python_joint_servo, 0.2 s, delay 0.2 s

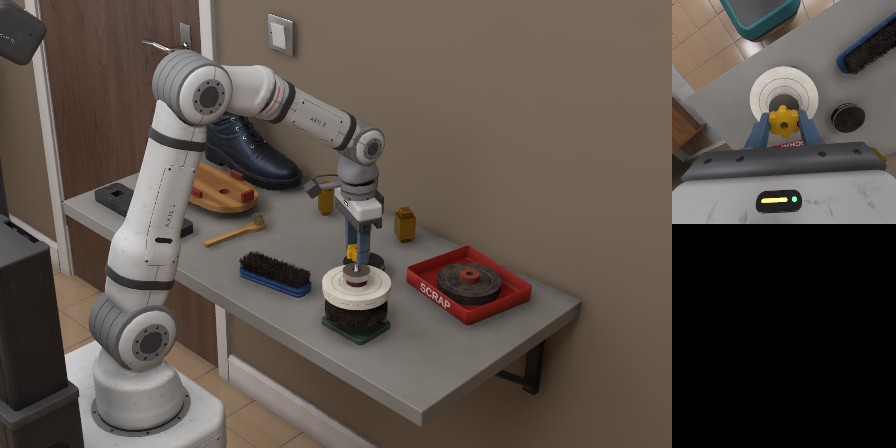R joints 7 14 110 0 56 -165, 518 -59 166, 0 0 -100, 37 93 0, 39. Torso joints 418. Base. Camera -727 -1241 1169, 62 62 -48, 71 -71 1
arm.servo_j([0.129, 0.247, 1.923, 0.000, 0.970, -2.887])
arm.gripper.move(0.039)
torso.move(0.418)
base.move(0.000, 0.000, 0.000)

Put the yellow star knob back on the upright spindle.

arm.servo_j([0.129, 0.252, 1.939, 0.000, 0.950, -2.886])
arm.gripper.move(0.030)
